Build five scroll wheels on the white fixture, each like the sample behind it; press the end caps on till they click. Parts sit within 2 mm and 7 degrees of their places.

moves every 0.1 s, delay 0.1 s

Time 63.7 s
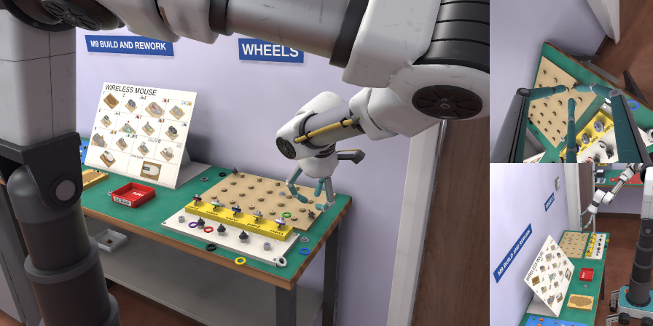C524 R537615463504588547445541427025t500481699i517509699m484509699e548512346

R494496511476502494500
R494497512476502494500
R495497513477502493500
R495498513477503493500
R495498513477503493500
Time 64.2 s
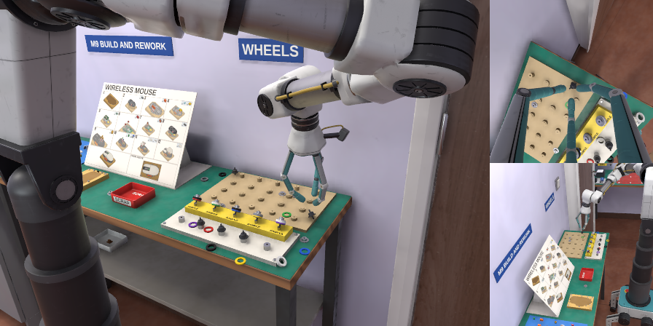C524 R536615466511598513445517418025t500480699i517509699m484509699e551513371

R494499512477503494500
R494500512477502494500
R495501512477502493500
R495502512477502493500e475501565
R495502512477502493500e471501563
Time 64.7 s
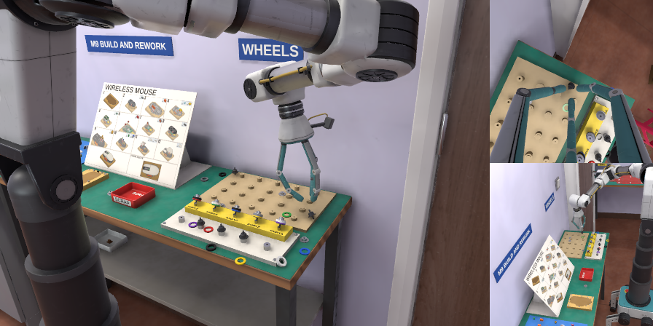C524 R535616469519596479442493419025t500480699i517509699m484509699e546515399

R496504510480502494500e470503556
R497507505484502495500
R499509501490501496500
R500510498495501498500
R501508497498500499500
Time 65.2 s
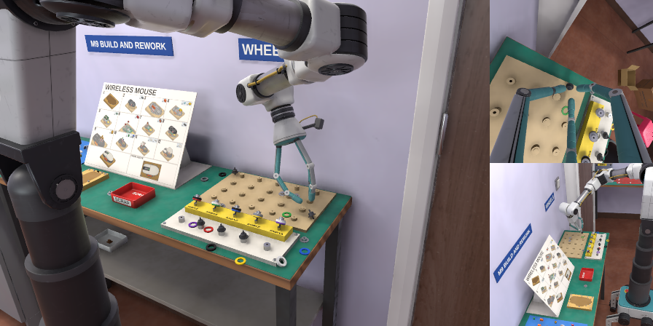C524 R534618471524586455439477424025t500480699i517509699m484509699e536516421

hold
R499501499
hold
hold
R498505497502499497500
R499510495504498495500
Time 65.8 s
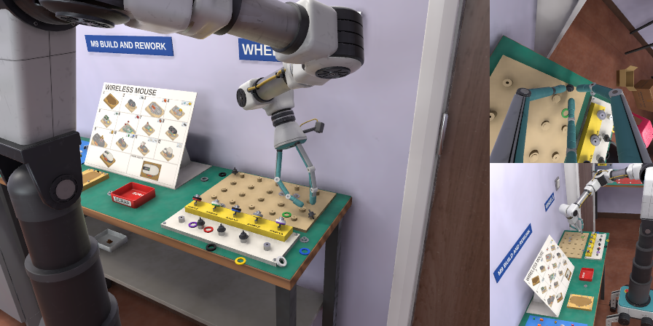C524 R535620470524586454439476424025t500480699i517509699m484509699e535518422

R500514493503499495500
R502514494
R502512496
R501508497
R500504498
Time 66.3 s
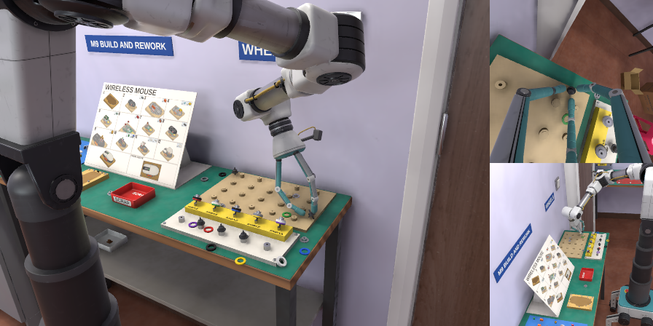C524 R536625468529585457439482423025t500480699i517509699m484509699e535521420

hold
Rm498501501
Rt500505500i496498500m502498501
hold
Rt500505500m503498501
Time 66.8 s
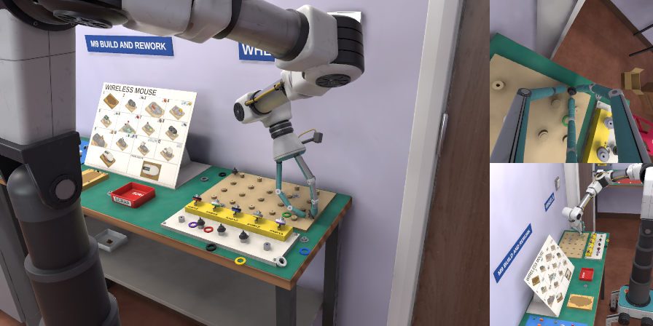C524 R536626468529586457439482423021t500483699i515508699m485509699e535521420

Rt500505500i496498500m504497500
Rt500505500i501501500m504497500
Rt500505500m504497500
Rt500502499i497498499m502499499
Rt500504498i489494497m506496497
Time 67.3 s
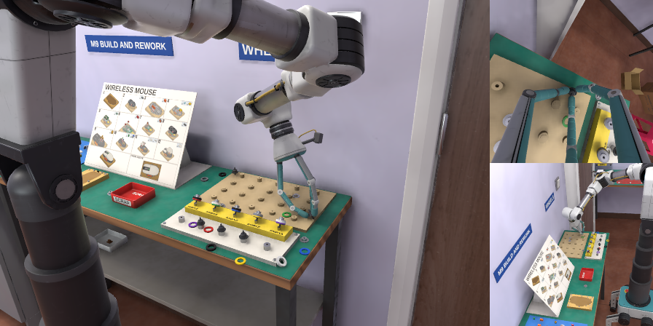C524 R536627468529585457439482423014t500489700i515509700m490506700e535521420

Rt500506497i485492495m509495496
Ri487493496
Ri491495497
Rt500506498i490494497m508496497
Rt500507498i489493496m509495497
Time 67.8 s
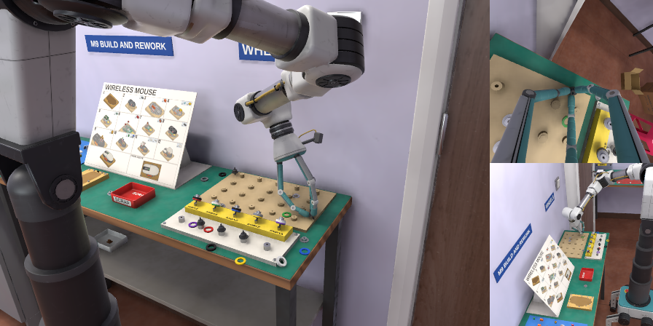C524 R536627468529585457439482423009t500491698i512507699m492505698e535521420

Rt500508497i487493495m510494496
Ri486492495m511494496
hold
R498497500
R496489500501500500500
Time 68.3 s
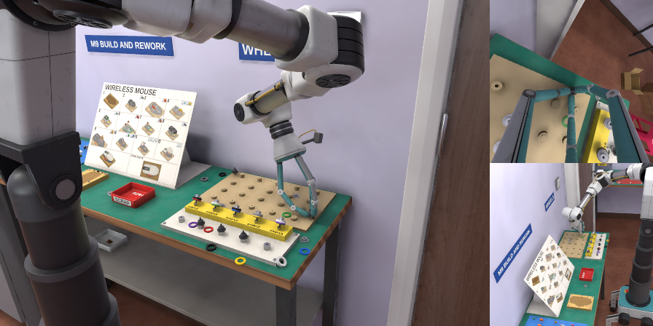C524 R536626468529585457439482423008t500492698i512507699m492505698e535521420

R492478499503500501500t500506498i488494496m509495496
R484469487507500505500t500504499i491495497m508497497
R475466473512500508500
R469469459515500511500t500505498i490495496
R465475450516500513500t500507498i488494496m510496497e534484425
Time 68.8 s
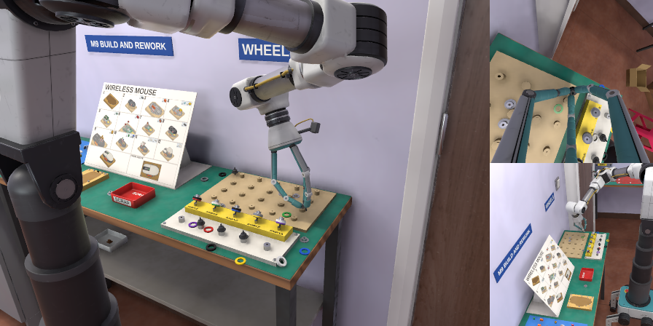C524 R530617464524591466440486421009t500491698i512507699m492504698e541517412

R463481445517500513500t500508497i487493495m511495495e528487419
R462487444517500513500i486493494m512495495
R463493445516500513500
R466498450515500513500
R475504463511500510500
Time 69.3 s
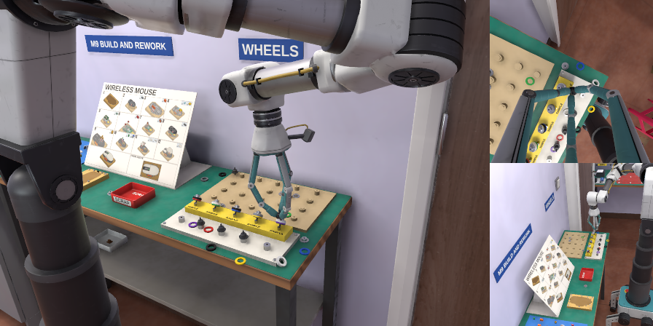C524 R513612443507599491442497419008t500492698i512507699m492505698e551512377

R483509477507500506500t500504499i490495497m508497497
R491510490
R495509496501500502500
R498506499
hold
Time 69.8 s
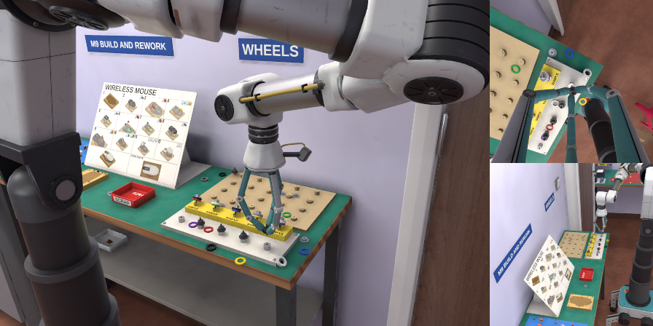C524 R507616435500600500442500418009t500491698i512507699m492505698e551513362

hold
hold
hold
R499503501501500500500
R499508502502500500500
R499512502
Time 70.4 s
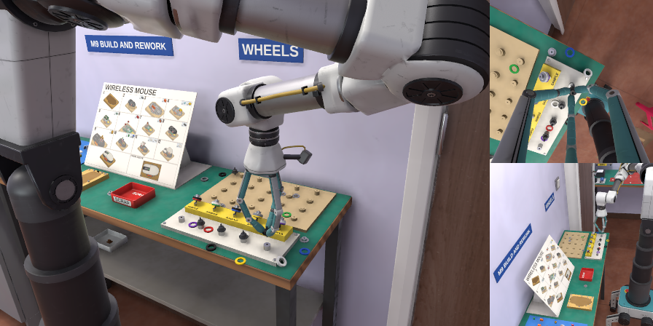C524 R507617436499600500442500419009t500491698i512507699m492505698e550513361

R499512501
R498510500
R499508500
R499506500
R499505500
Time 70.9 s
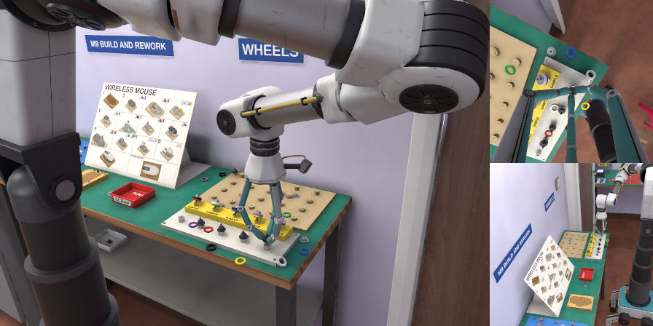C524 R507622436499600501442501419009t500491698i512507699m492505698e550515362

R499504500
R499503500t500504499i492496497m507498498
R499502500t500501499i497499499m502499499
R499500500500500500500t500499500i501500500m499500500
Rt500498500i501501500m499501500
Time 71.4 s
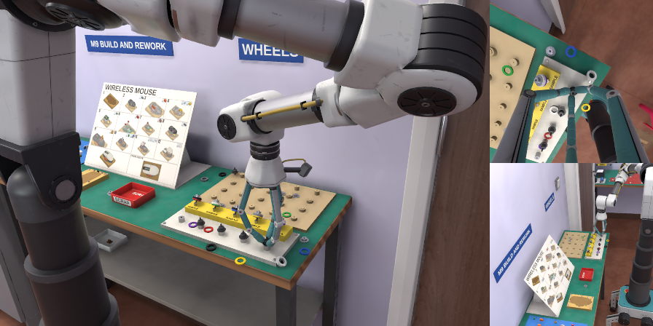C524 R507624436499600502442501419009t500491698i512508699m491505698e550516362

Rt500498500i502501500m498501500
Rt500497500i502501500m498501500
Rt500494500i504502500m496502500
Rt500494501i503501500m496503501
Ri501500500m496502501
